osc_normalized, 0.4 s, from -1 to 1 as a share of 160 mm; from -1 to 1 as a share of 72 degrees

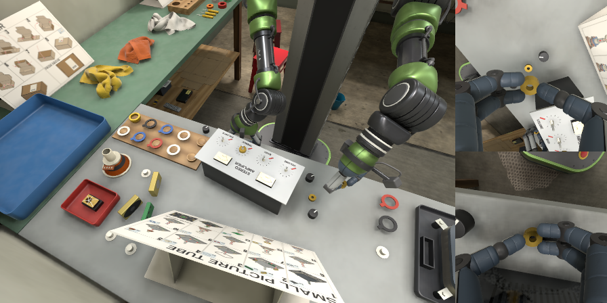R 391 -71 1, 0 0 -100, -36 93 0, 13, tips 0 -15 130, 12 15 132, -12 14 131. L 479 254 166, 0 0 -100, 91 -42 0, 13, tips 0 15 129, 12 -16 130, -12 -14 131. Base. Camera 852 185 703, -48 -34 -81, -54 84 -4

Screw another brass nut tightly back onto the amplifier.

[-0.003, -0.002, 0.037, 0.000, 0.000, 0.000, 1.00, 0.000, 0.032, -0.022, 0.000, -0.022, -0.012, 0.000, 0.001, -0.012, 0.000, 0.000, 0.000, 0.000, 0.000, 0.000, 1.00, 0.000, 0.000, 0.000, 0.000, 0.000, 0.000, 0.000, 0.000, 0.000, 0.000, 0.000, 0.000]
